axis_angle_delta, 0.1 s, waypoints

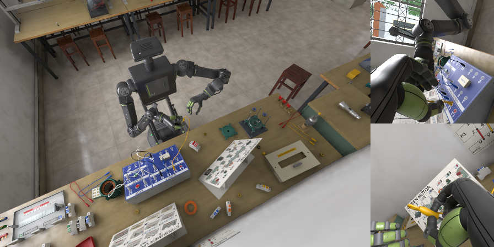R 437 52 1129, 24 96 -10, 97 -24 1, 0, tips 17 36 106, 19 56 107, 6 45 63, -10 43 56, -22 42 50. L 399 131 1126, 46 -44 -77, 46 86 -22, 25, tips 15 -27 124, 21 -67 125, 4 -67 125, -13 -68 122, -27 -69 109. Base. Camera 943 -153 2018, -47 19 -86, 44 90 -4

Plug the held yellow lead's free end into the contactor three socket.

right position: 1.8 4.7 -5.0; rotation: 0.87 -0.03 -0.49 2.7; gripper: 0.0; thumb: 0.1 1.0 -0.5; index: 0.2 -0.9 -0.5; middle: 0.0 -0.1 0.1; ring: 0.0 -0.1 0.0; little: 0.1 0.0 0.0
left position: 1.3 -0.6 0.0; rotation: 0.19 -0.95 -0.23 0.5; thumb: 0.0 0.0 0.0; index: 0.1 -0.1 0.0; middle: 0.0 -0.1 0.0; ring: 0.0 0.0 0.0; little: 0.0 0.0 0.0
base: 0.0 -0.1 0.0
